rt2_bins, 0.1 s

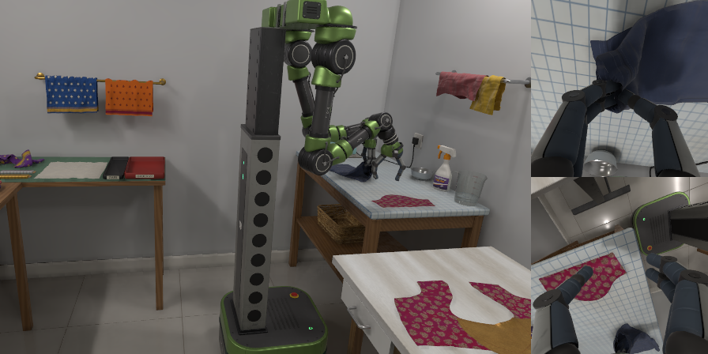R 410 -147 1003, -5 0 -100, -97 24 5, 75, tips 0 -47 145, 12 45 146, -12 45 147. L 544 291 936, 1 -3 -100, -6 100 -3, 0, tips 0 4 141, 12 -7 144, -12 -8 145. Base. Camera -485 -1635 1478, 23 93 -30, 97 -22 6

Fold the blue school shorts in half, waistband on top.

0 128 128 128 128 128 128 103 128 128 128 128 128 128 128 128 128 128 132 131 127 128 128 255 128 128 128 128 128 128 128 128 128 128 128 128
